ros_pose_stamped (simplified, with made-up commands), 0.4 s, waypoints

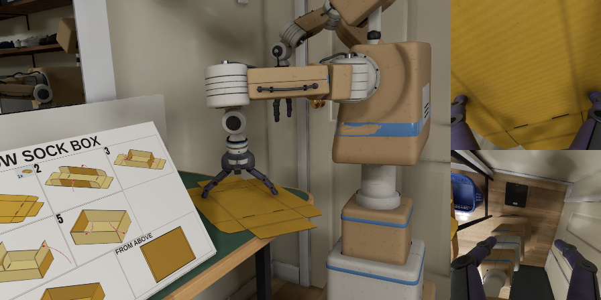R 373 -166 170, -1 0 -100, 0 -100 0, 100, tips 0 -59 146, 0 58 146. L 328 276 -3, 7 -15 -99, 87 49 -1, 126, tips 0 102 126, 0 -99 130. Base. Camera -209 1250 379, 50 -84 -21, -86 -50 -6
right_pose: {position: {x: 0.3727, y: -0.1660, z: 0.1700}, orientation: {x: 1.000, y: -0.001, z: -0.003, w: 0.000}}
right_gripper: {position: 0.0998}
right_thumb: {thumb_x: 0.0000, thumb_y: -0.0586, thumb_z: 0.1462}
right_index: {index_x: 0.0000, index_y: 0.0578, index_z: 0.1465}
left_pose: {position: {x: 0.3281, y: 0.2763, z: -0.0031}, orientation: {x: 0.503, y: 0.860, z: -0.048, w: 0.068}}
left_gripper: {position: 0.1261}
left_thumb: {thumb_x: 0.0000, thumb_y: 0.1019, thumb_z: 0.1261}
left_index: {index_x: 0.0000, index_y: -0.0994, index_z: 0.1305}
base: {forward: 0.0000, left: 0.0000, turn_left: 0.000}

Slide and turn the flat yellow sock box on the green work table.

right_pose: {position: {x: 0.3730, y: -0.1655, z: 0.1699}, orientation: {x: 1.000, y: -0.001, z: -0.002, w: 0.000}}
right_gripper: {position: 0.0997}
right_thumb: {thumb_x: 0.0000, thumb_y: -0.0588, thumb_z: 0.1456}
right_index: {index_x: 0.0000, index_y: 0.0576, index_z: 0.1464}
left_pose: {position: {x: 0.3267, y: 0.2786, z: 0.0344}, orientation: {x: 0.504, y: 0.860, z: -0.039, w: 0.067}}
left_thumb: {thumb_x: 0.0000, thumb_y: 0.1019, thumb_z: 0.1252}
left_index: {index_x: 0.0000, index_y: -0.1031, index_z: 0.1287}
base: {forward: 0.0002, left: -0.0002, turn_left: 0.000}
